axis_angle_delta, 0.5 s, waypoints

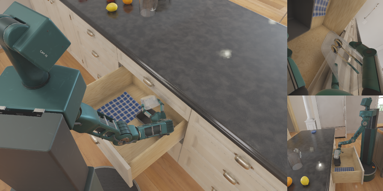R 479 -270 212, 88 45 -15, 9 15 98, 129, tips 0 -116 132, 45 26 156, -45 26 156. Camera -338 -303 1295, 64 6 -77, 9 -100 -1

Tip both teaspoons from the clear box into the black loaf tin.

position: 0.5 0.2 -0.6; rotation: 0.18 -0.77 0.61 0.7; gripper: 11.4; index: -1.9 -1.2 -0.3; middle: 1.9 -1.2 -0.3
